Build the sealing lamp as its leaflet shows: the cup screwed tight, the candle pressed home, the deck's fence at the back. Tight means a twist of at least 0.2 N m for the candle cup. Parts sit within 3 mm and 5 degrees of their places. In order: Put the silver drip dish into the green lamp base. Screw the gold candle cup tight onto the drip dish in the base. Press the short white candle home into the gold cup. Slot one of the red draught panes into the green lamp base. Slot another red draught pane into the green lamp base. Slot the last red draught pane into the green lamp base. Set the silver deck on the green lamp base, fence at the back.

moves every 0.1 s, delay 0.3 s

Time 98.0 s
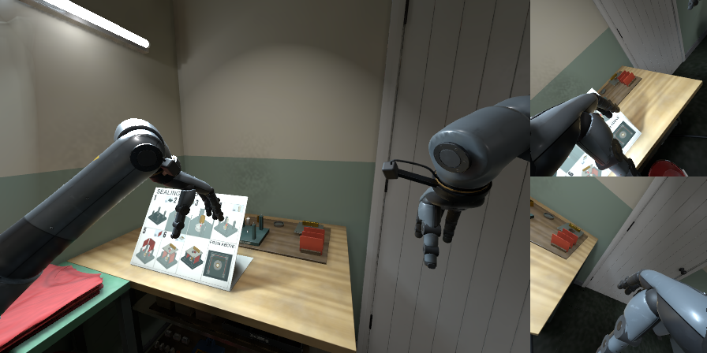C511 R575548338500600499557500582096t517487622i529606624m506607625r482607621e600530243 L458547363500600500442500418096t517513622i529394623m506393625r482393621e394560301 E535511

hold
R500499500 L500499500
R500496500e500496500 L500496500e500496500
R500491500e500491500 L500491500e500491500
R500487499e500487500 L500487499e500487500
R500484499e500484500 L500484499e500484500
R500480500e500481500 L500480500e500481500
R500476500e499478501 L500476500e501477501
R500475500e499477500 L500475500e501476501
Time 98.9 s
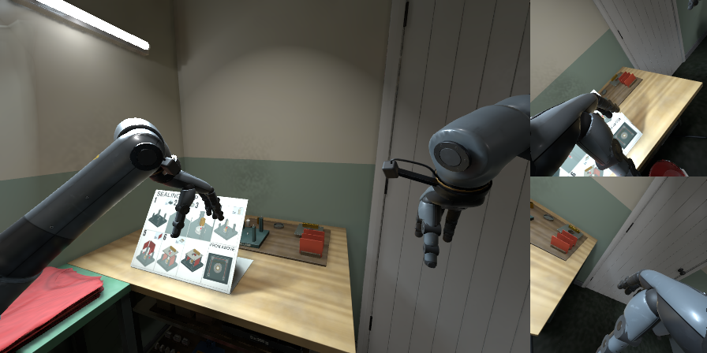C511 R575547338500600499557500582096t517487622i529606624m506607625r482607621e600528243 L458547363500600500442500418096t517513622i529394623m506393625r482393621e394558301 E535511

R500476500e499478500 L500476500e500477500
R500479500e500479500 L500479500e500479500
R500479500e500479500 L500479500e500479500
R500480500e501480500 L500480500e500480500
R500478499e500479500 L500478499e500479500
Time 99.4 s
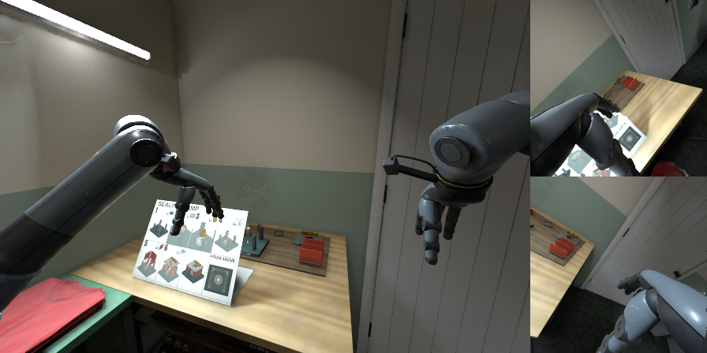C511 R575546338500600499557500582096t517487622i529606624m506607625r482607621e600528243 L458545363500600500442500418096t517513622i529394623m506393625r482393621e394557301 E535511

R500479499e500479499 L500479499e500479500
R500481500e500480500 L500481500e500480500
R500480500e500480500 L500480500e500480500
R500480500e500480500 L500479500e500480500
R500480500e500480500 L500480500e500481500
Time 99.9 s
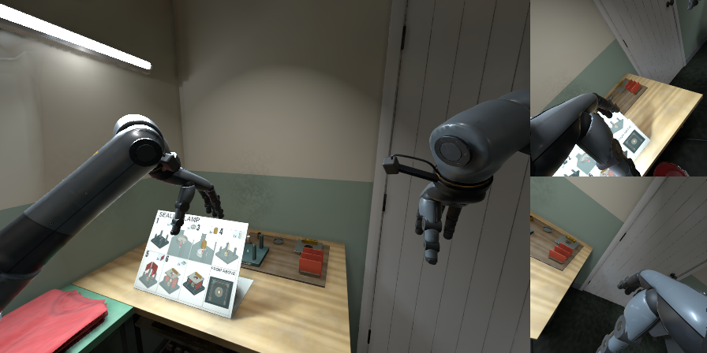C511 R575546338500600499557500582096t517487622i529606624m506607625r482607621e600528243 L458545363500600500442500418096t517513622i529394623m506393625r482393621e394557301 E535511

R500479500e500480500 L500479500e500480500
R500480500e500480500 L500480499e500480500
R500481499e501480499 L500481499e500481500
R500480499e501480499 L500480500e500480500
R500479500e500479500 L500479500e500478500
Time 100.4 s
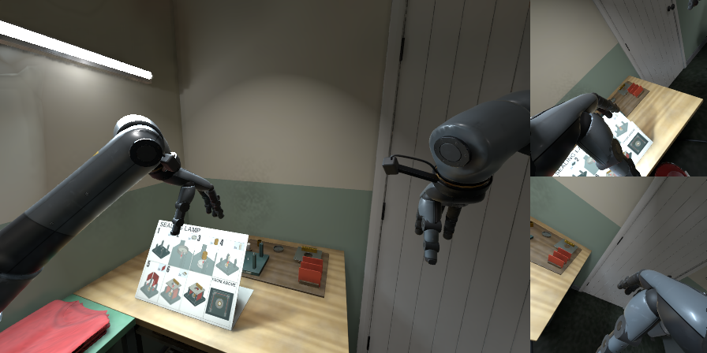C511 R575546338500600499557500582096t517487622i529606624m506607625r482607621e600528243 L458545363500600500442500418096t517513622i529394623m506393625r482393621e394557301 E535511

R500479500e500479500 L500479500e500478500
R500479500e500479500 L500479500e500479500
R500479500e500480500 L500479500e500479500
R500479500e500480500 L500479500e500479500
R500479500e500479500 L500479500e500479500
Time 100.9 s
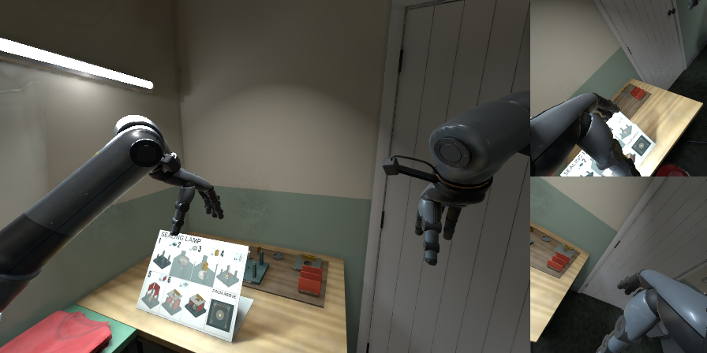C511 R575546338500600499557500582096t517487622i529606624m506607625r482607621e600529243 L458545363500600500442500418096t517513622i529394623m506393625r482393621e394558301 E535511

R500480500e500479500 L500479499e500480500
R500480499e500480500 L500480499e500480500
R500480499e500481499 L500481500e500481500
R500481500e500481500 L500482500e500482500
R500483500e501482500 L501483500e500482500
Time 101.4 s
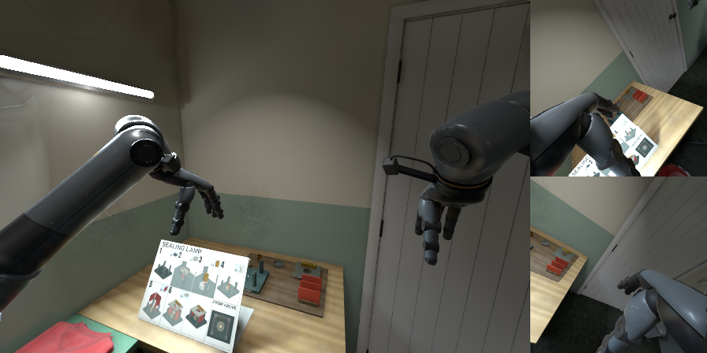C511 R575546338500600499557501582096t517487622i529606624m506607625r482607621e600528243 L458545363500600500442500418096t517513622i529394623m506393625r482393621e394557301 E535511

R500486500e502483499 L500485500e499484499
R501490500e502487499 L500489500e499488499
R500494500e501493500 L500494499e499493499
Le500498500
R500499500
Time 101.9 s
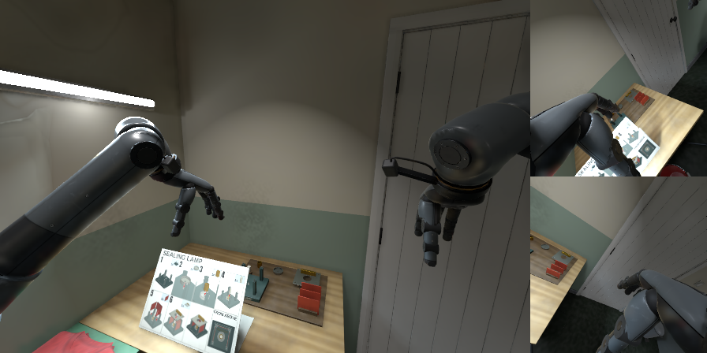C511 R575547338500600499557500582096t517487622i529606624m506607625r482607621e600529243 L458547363500600500442500418096t517513622i529394623m506393625r482393621e394559301 E535511

hold
hold
hold
B500500501
B502500508
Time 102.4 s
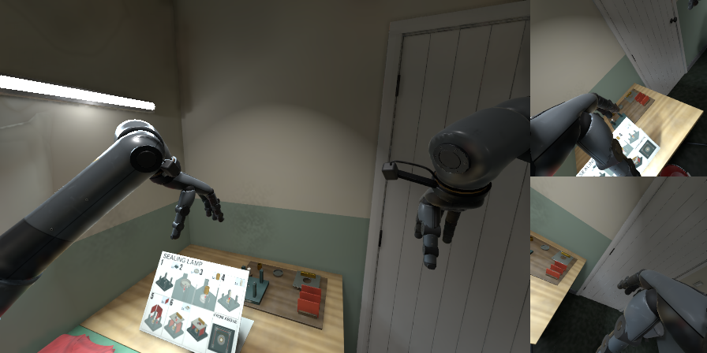C511 R575548338500600499557500582096t517487622i529606624m506607625r482607621e600530243 L458547363500600500442500418096t517513622i529394623m506393625r482393621e394560301 E535511

B505500520
B507500534
R498501503 B509500545
L497500502 B512501555
L497500501 B514501563
B515501569
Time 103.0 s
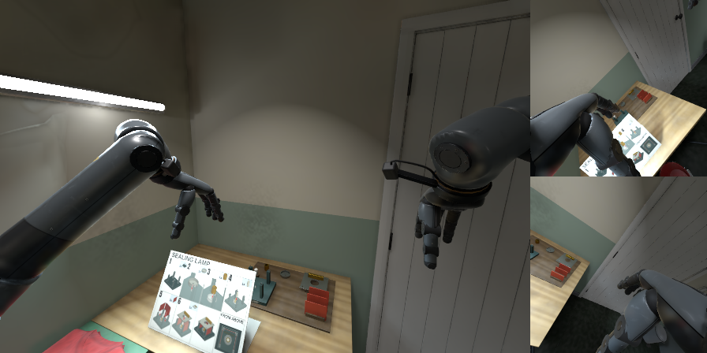C511 R575548338500600500557500582096t517487622i529606624m506607625r482607621e600530246 L458547363500600500442500418096t517513622i529394623m506393625r482393621e392560300 E535511

R499499500 B516501573
B517501576
L499500499 B517501576
B517501575
B516501571
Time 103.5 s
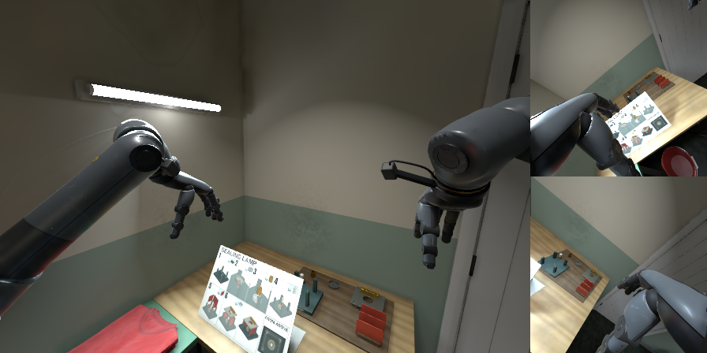C511 R574548338500600499557500582096t517487622i529606624m506607625r482607621e599530247 L458547363500600500442500418096t517513622i529394623m506393625r482393621e391560299 E535511

B514501565
B512501557
R501499498 B511501548
L501499499 B509501537
R502500499 L502499500 B506501526
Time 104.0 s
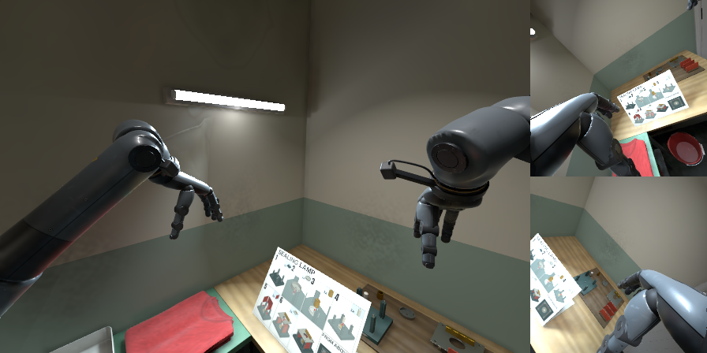C511 R574548338500600499557501582096t517487622i529606624m506607625r482607621e600530246 L458547363500600500442500418096t517513622i529394623m506393625r482393621e392560299 E535511

B503500513
R502500497 L502499498 B503500500
B509500488
L502499499 B518500476
L505501503 B529499464
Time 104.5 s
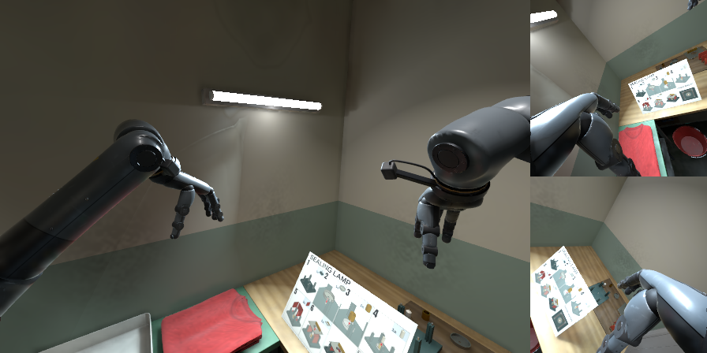C511 R575548338500600499557501582096t517487622i529606624m506607625r482607621e601530242 L458547363500600500442500418096t517513622i529394623m506393625r482393621e394560301 E535511

R506503505 B538499453
B546498445
L505500503 B552497437
R503500499 B557496430
B561496427
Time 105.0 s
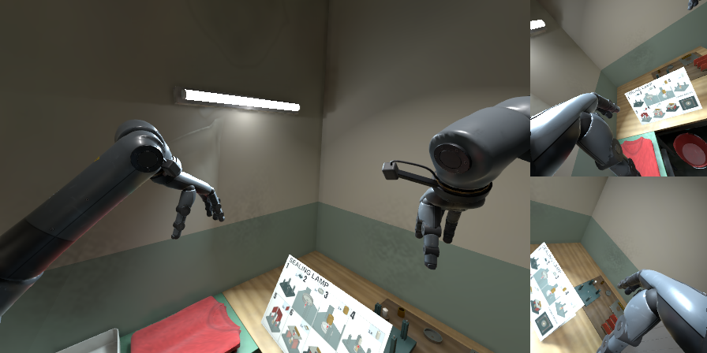C511 R575548338500600500557500582096t517487622i529606623m506607625r482607621e604530242 L459547363501600500442500418096t517513622i529394623m506393625r482393621e398560306 E535511

B564496425
R502501500 B565495424
B564495424
B561495428
B557496434
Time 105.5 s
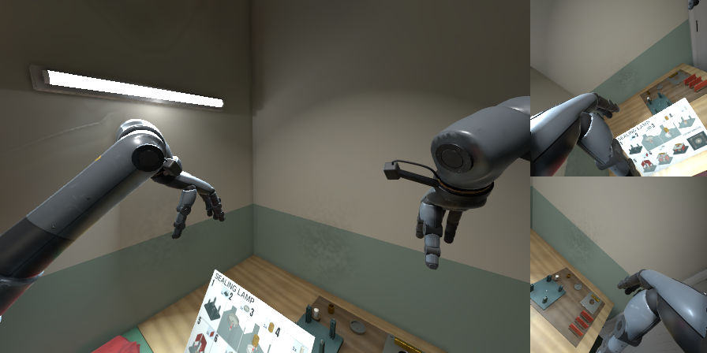C511 R575548338500600499557500582096t517487622i529606624m506607625r482607621e604530242 L459547363500600500442500418096t517513622i529394623m506393625r482393621e399559307 E535511

B551497442
B545497450
B537498458
R497498498 B528498469
R497498498 L497499497 B518499481
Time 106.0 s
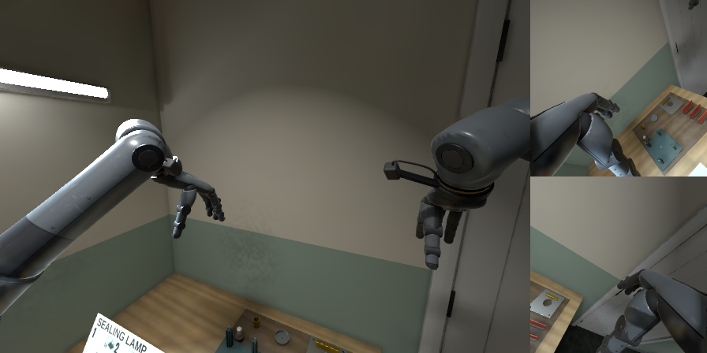C511 R575548338500600499557501582096t517487622i529606623m506607625r482607621e602530242 L459547363500600499442499418096t517513622i529394623m506393625r482393621e396559304 E535511

R496498497 B508499492
R494498497 L494498495
R494497497
hold
hold
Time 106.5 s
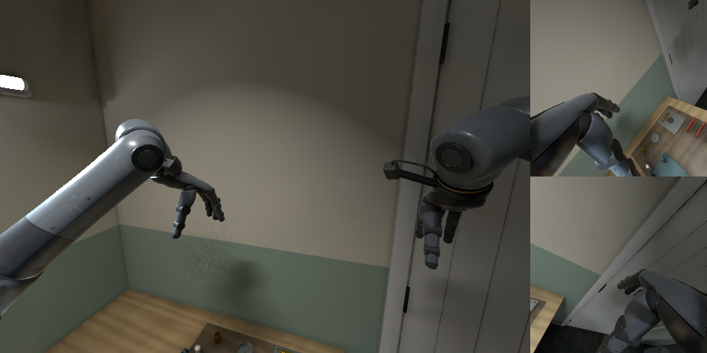C511 R575548338499600499557501582096t517487622i529606623m506607625r482607621e599530242 L458547363500600499442499418096t517513622i529394623m506393625r482393621e392559300 E534511

L504501502
hold
hold
hold
hold
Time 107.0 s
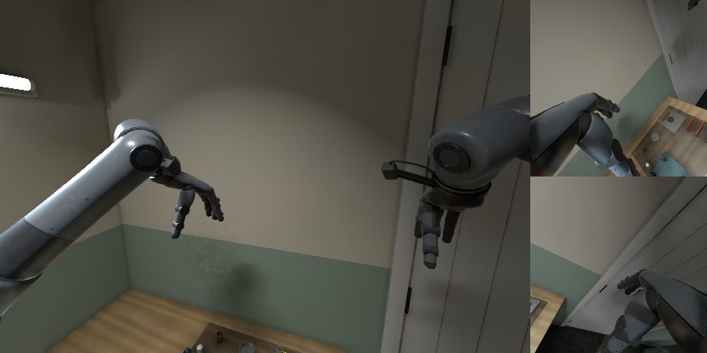C511 R575548338500600499557500582096t517487622i529606623m506607625r482607621e600530243 L458547363500600500442500418096t517513622i529394623m506393625r482393621e394560301 E535511

B500500500
E508514
E523541
E542575
E558604
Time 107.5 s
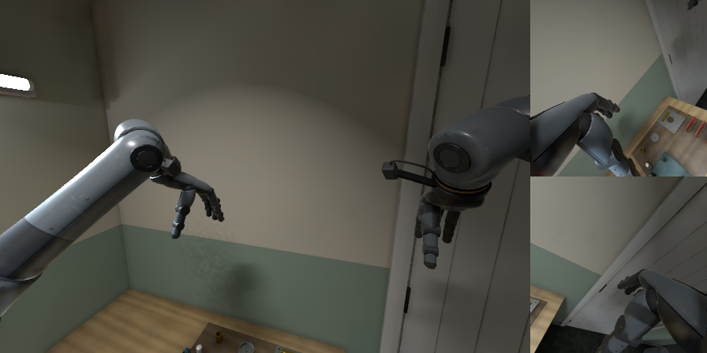C511 R575548338500600499557500582096t517487622i529606623m506607625r482607621e600530243 L458547363500600500442500418096t517513622i529394623m506393625r482393621e394560301 E535511

E567620
E566619
E555601
E537567
hold
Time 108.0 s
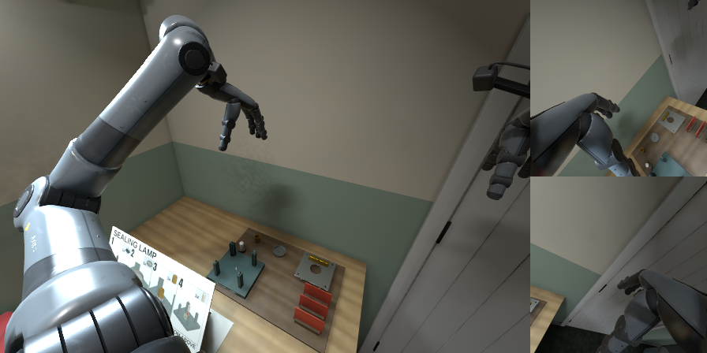C538 R601537318500600499576500565096t517487622i529606623m506607625r482607621e602519219 L495536372500600500423500436096t517513622i529394623m506393625r482393621e417549328 E550538

hold
hold
hold
hold
hold
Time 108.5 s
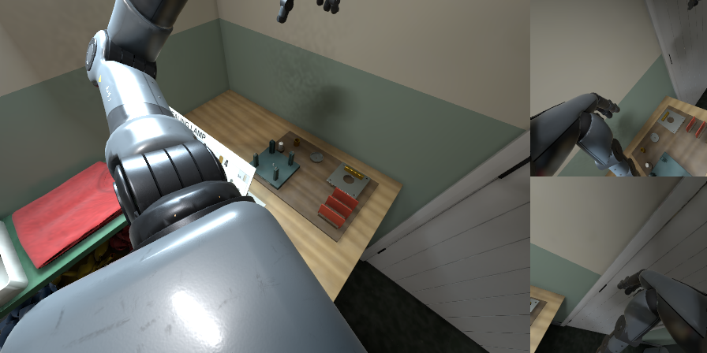C555 R615531304500600499585500552096t517487622i529606623m506607625r482607621e599513207 L518530375500600500414500449096t517513622i529394623m506393625r482393621e434543345 E559555

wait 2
Lr501513502
Lr504545493
Lr505560469
Lr503546451
Lr501520456
hold
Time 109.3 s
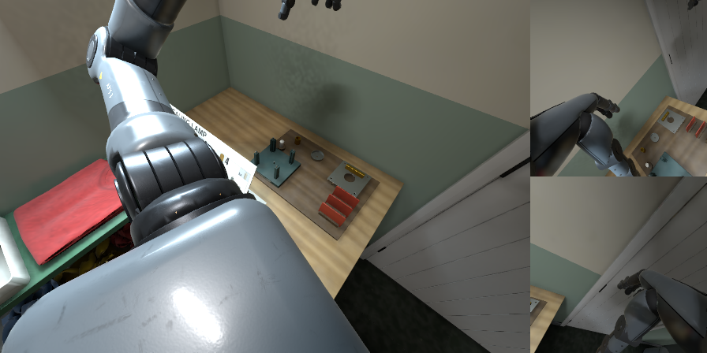C555 R615531304500600499586500552096t517487622i529606623m506607625r482607621e599513207 L519530375500600500414500449096t517513622i529394623m506393625r486440612e434543345 E559555

Lr500501491
Lt500499500i500501500m500501500
L505510503500502500500t500494502i499506501m500507500
L511524507500504500500t500488502i499511501m500512500
L516535510500506500500t500486501i499513501m500512500
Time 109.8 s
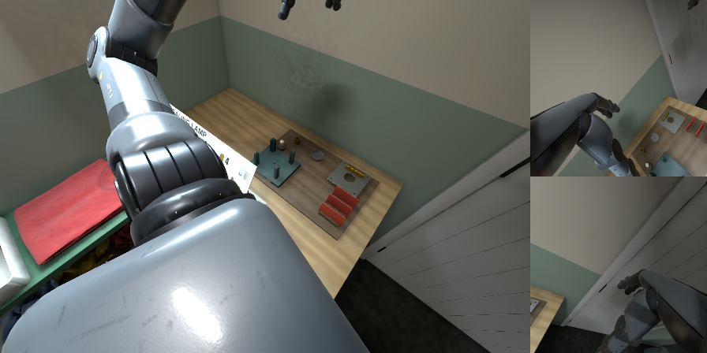C555 R615531304500600499586500552096t517487622i529606623m506607625r482607621e599513207 L519530375500600500414500449096t517513622i529394624m506393625r487460567e434543345 E559555

L519542512500508500500i499505500m500505500
L521547514500509500500t500498499i500504500m500505500
L522550515500509500500t500498500m500503500
L523552515500509499500t500499500m500503500e500500500
L524552514501509499500
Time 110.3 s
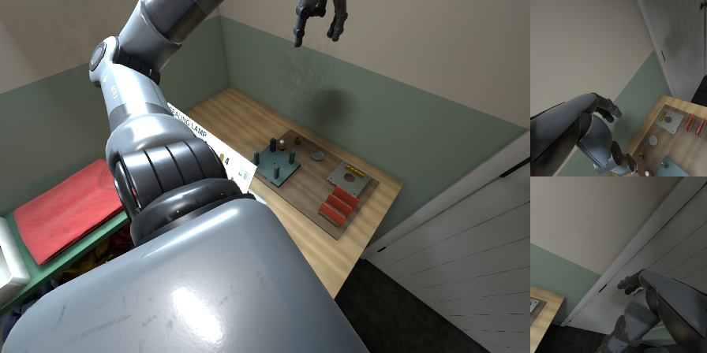C555 R615531304500600499586500552096t517487622i529606623m506607625r482607621e599513207 L526547380500600499409499459075t517498624i528407625m506406625r487460567e434547345 E559555

L524552514501509499500
L524552515500509499500
L522552515500509499500
L519552514501508499500e518506510
L516554512501506499500
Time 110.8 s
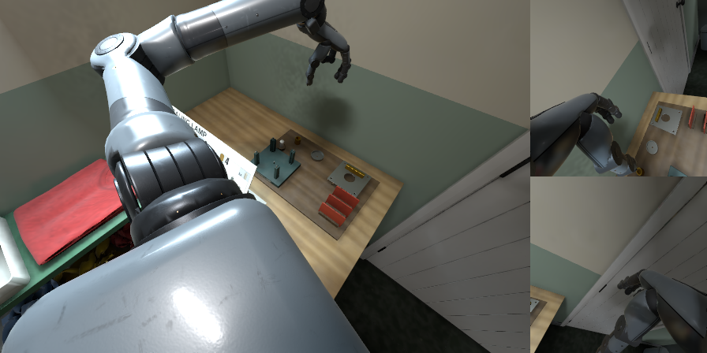C555 R615531304500600500586500552096t517487622i529606623m506607625r482607621e599513207 L541579389499600499403499477071t517497623i528409625m506409625r487460567e438544347 E559555

L514556510500505499500
L511557507500504499500
L509557505501503499500
L508558505501503499500
L507558505501503499500
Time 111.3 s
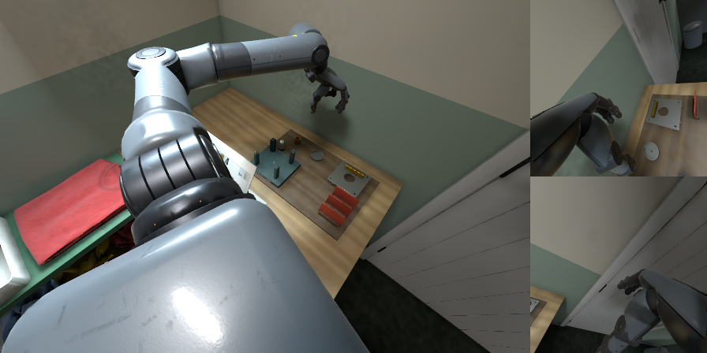C555 R615531304500600500586500552096t517487622i529606623m506607625r482607621e599513207 L549606394499600499401499488071t517497623i528409625m506409625r487460567e445552351 E559555

L507558504
L507558505501502500500
L506553505501502500500
L505547503500502500500
L503538502
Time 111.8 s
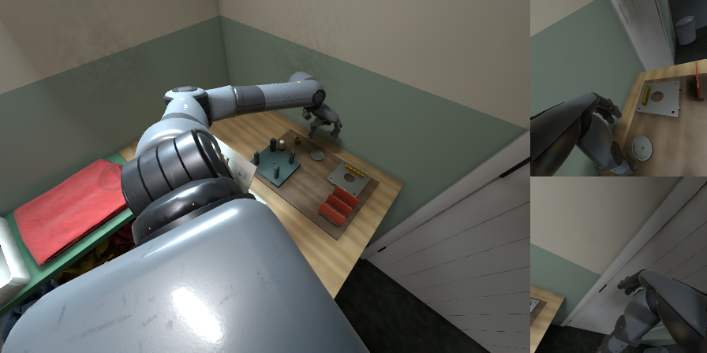C555 R615531304500600500586500552096t517487622i529606623m506607625r482607621e599513207 L553641397500600500400500494071t517497623i528409625m506409625r487460567e457574349 E559555

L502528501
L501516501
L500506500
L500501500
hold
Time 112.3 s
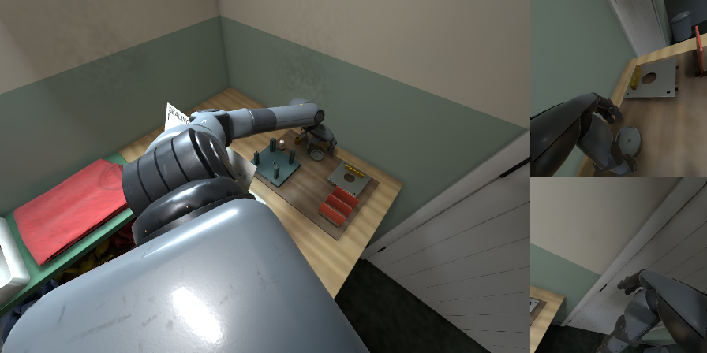C555 R615531304500600499586500552096t517487622i529606623m506607625r482607621e599513207 L555660398500600499400500496071t517497623i528409625m506409625r487460567e465583346 E559555

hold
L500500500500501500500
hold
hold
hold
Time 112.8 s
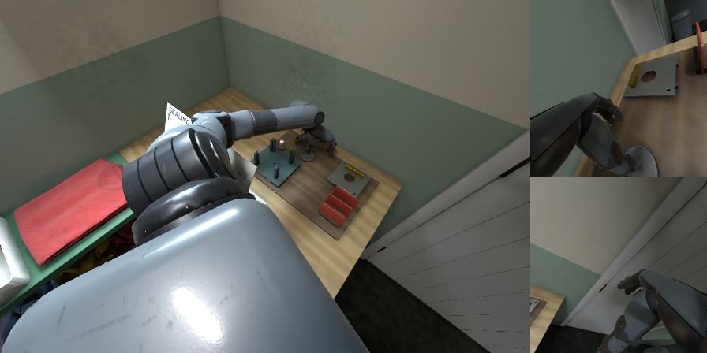C555 R615531304500600499586500552096t517487622i529606623m506607625r482607621e599513207 L555660398500600500400500496071t517497623i528409625m506409625r487460567e466583346 E559555

L489497498500509500500
L479495497500518500500
L474495497500521500500
L474497497500521500500
L475499498500520500500
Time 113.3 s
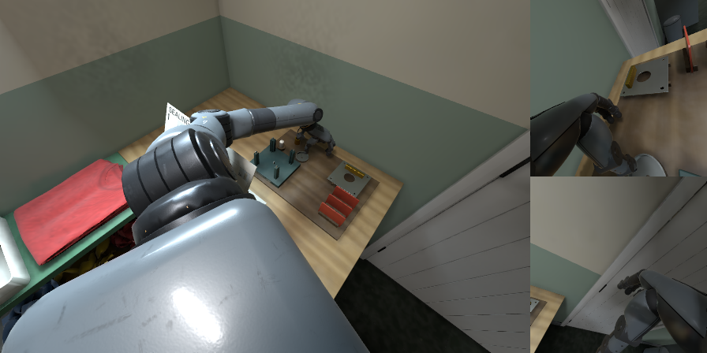C555 R615531304500600499586501552096t517487622i529606623m506607625r482607621e598513207 L552660397500600500400500506071t517497623i528410625m506409625r487460567e465583346 E559555

L478500497499519500500
L484502498499514500500
L490504498500509500500
L495503499500505501500
L498501500
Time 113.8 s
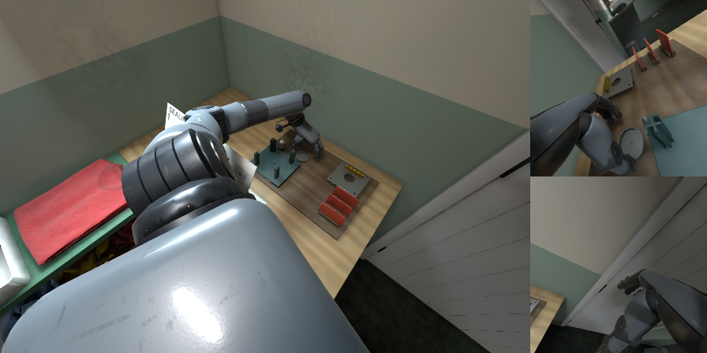C555 R615531304500600499586500552096t517487622i529606623m506607625r482607621e599513207 L539659396501600500410500543071t517497623i528409625m506409625r487460567e463581347 E559555

hold
hold
L500505500
L500511500t500497500i500502500m500503500
L500513501t500494500i500504500m500505500
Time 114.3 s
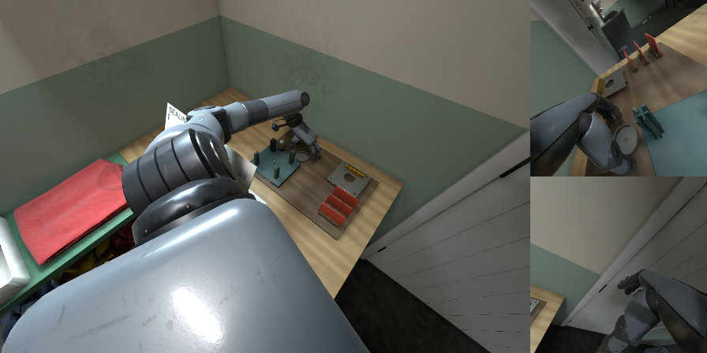C555 R615531304500600499586500552096t517487622i529606623m506607625r482607621e599513207 L537660396500600500412500547071t517497623i528409625m506409625r487460567e464581347 E559555

L500512500i500505500m500505500
L500507500t500495500i500505500m500505500
Lt500495500i500505500m500505500
Lt500495500i500505500m500505500
Lt500496500i500505500m500505500
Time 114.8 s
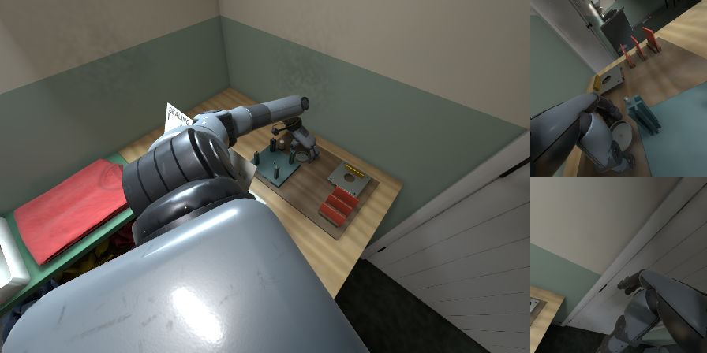C555 R615531304500600500586500552096t517487622i529606623m506607625r482607621e599513207 L537665396500600500412500547060t517491623i527415625m506414624r487460567e467583346 E559555

Lt500496500i500505500m500505500
Lt500501500i500505500m500505500
Li500501500m500505500
Lt500497500i500501500m500501500
Lt500491500i500502500m500501500r500500498
Lt500486499i500505499m500504499r500500497
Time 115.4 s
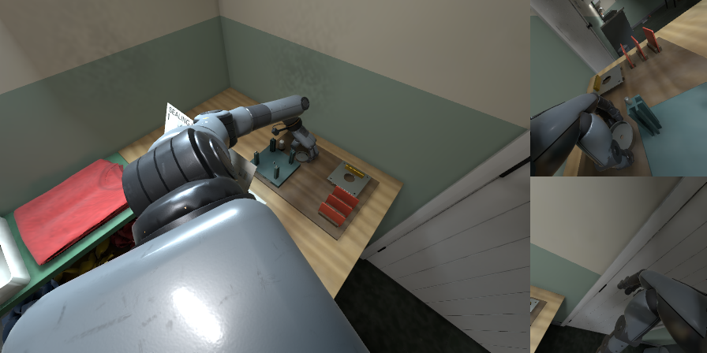C555 R615531304500600500586500552096t517487622i529606623m506607625r482607621e599513207 L537665396500600500412500547052t517488623i527420625m506419625r487460567e467583347 E559555

Li500506499m500505499r500500497
Li499507499m500507499r500500497
L500499500t501489499r500500497
L500488500r500500497e492492504
L500475500r500500497
L499465500
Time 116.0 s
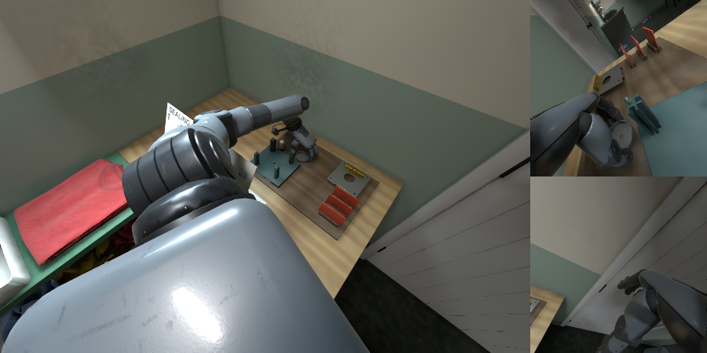C555 R615531304500600500586500552096t517487622i529606623m506607625r482607621e599513207 L537665396500600500412500547049t517485624i527420625m506419624r487460562e467583347 E559555

L499461498r500499498
L496459497
L491462496
L483470494r500499498
L474478491
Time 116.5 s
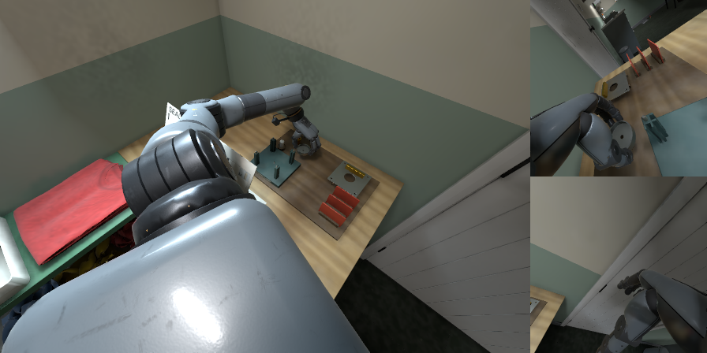C555 R615531304500600499586500552096t517487622i529606623m506607625r482607621e599513207 L537649396500600500412500547049t517485624i526421624m506419625r487459559e457575349 E559555

L465487486e464474493
L459496483499499500500
L459505484
L463512486
L472520490t502488499r500499500
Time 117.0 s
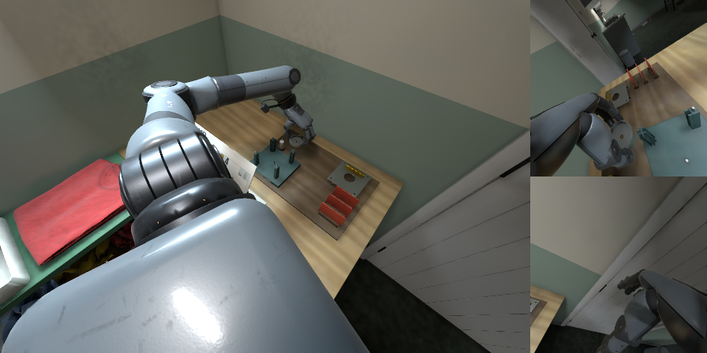C555 R615531304500600499586501552096t517487622i529606623m506607625r482607621e599513207 L523636391500600501411500546049t517485624i526421624m506419625r487458556e439562346 E559555

L480525493500499501500
L489528496
L496528498
L499523500
L500518500
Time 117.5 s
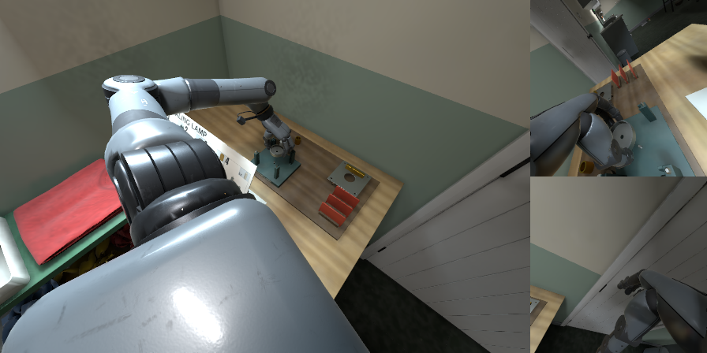C555 R615531304500600499586500552096t517487622i529606623m506607625r482607621e599513207 L507646385499600500411499545049t518485624i526421624m506420625r486457556e431562341 E559555

L500510500
hold
hold
hold
hold
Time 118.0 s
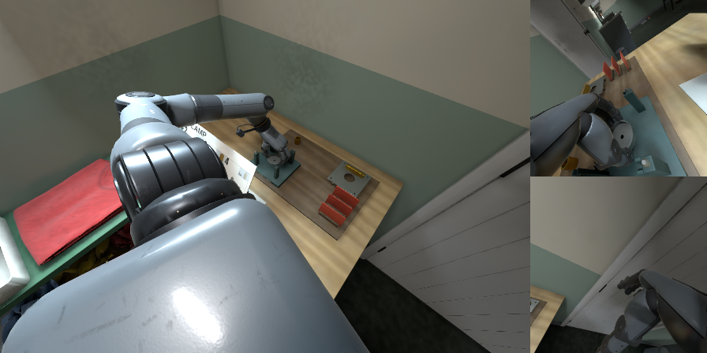C555 R615531304500600499586500552096t517487622i529606623m506607625r482607621e599513207 L506656384499600500411499545049t518485624i526421624m506420625r486457556e433568340 E559555

L500501500501500499500
L500502500502500499500
L499503500
L499504500501500500500
L500506500e502500501
L500507500
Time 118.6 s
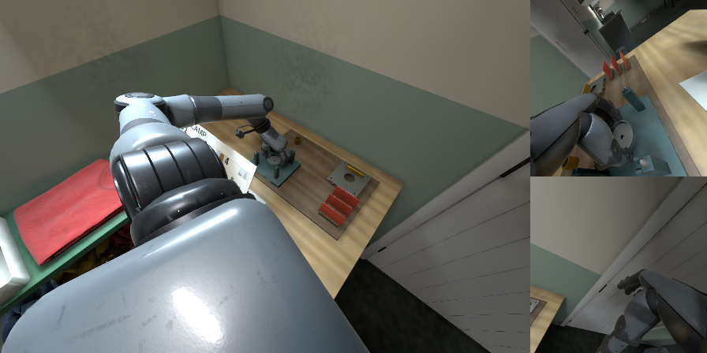C555 R615531304500600499586500552096t517487622i529606623m506607625r482607621e599513207 L507656385500600502411499545049t518485624i526421624m506420625r486457556e433568340 E559555

L500506500
L500505500t500488498
L500503500
hold
hold
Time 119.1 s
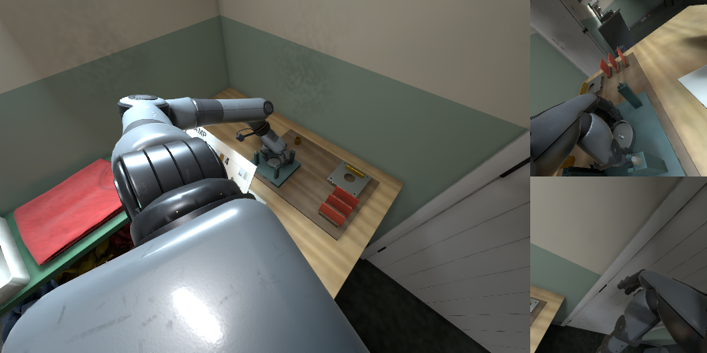C555 R615531304500600499586500552096t517487622i529606623m506607625r482607621e599513207 L506660385500600502411499545049t518485624i526421624m506420625r486457556e434570340 E559555

Lt501491499i500505500m500504499
Lt500497500i500502500m500502500
Lt500501500i500499500m500499500
Lt500501500i500498500m500499500
Lt500501500i500498500m500498500
Lt500502500i500497500m500497500
Lt500506500i501493500m500494500r500501502
